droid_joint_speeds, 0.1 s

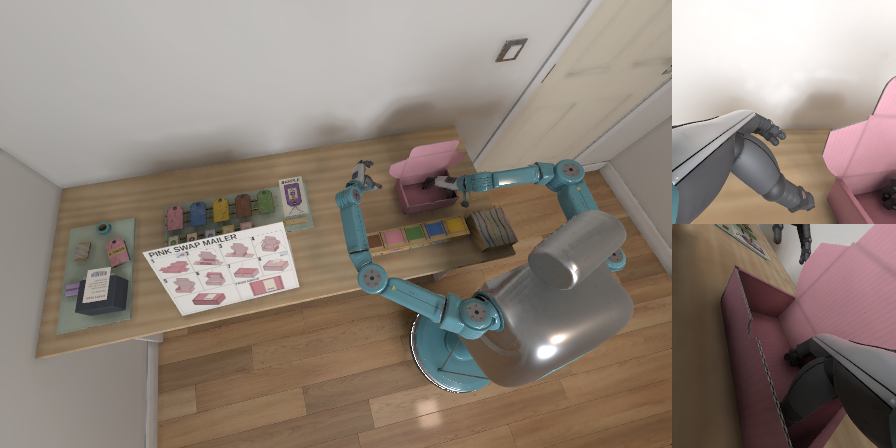R joints 109 22 -97 97 60 -58 56, 599 0 15, 3 1 -100, 87 49 4, 96, tips 15 -13 123, 21 105 124, 4 105 125. L joints 93 47 -64 63 116 -50 12, 720 249 127, 2 -77 -64, -99 5 -9, 86, tips 15 4 124, 21 -97 126, 4 -97 125. Torso joints 153. Base. Camera 166 669 1151, 37 -18 -91, -38 -92 2

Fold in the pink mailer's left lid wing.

[0.00, 0.00, 0.00, 0.00, 0.00, 0.00, 0.00, 0.08, 0.000, 0.015, 0.004, 0.000, 0.000, 0.000, 0.000, 0.000, 0.000, 0.02, -0.09, 0.00, -0.10, -0.02, -0.01, -0.02, 0.11, 0.000, 0.000, 0.000, 0.000, 0.000, 0.000, 0.000, 0.000, 0.000, 0.000, 0.000, 0.000, 0.00]
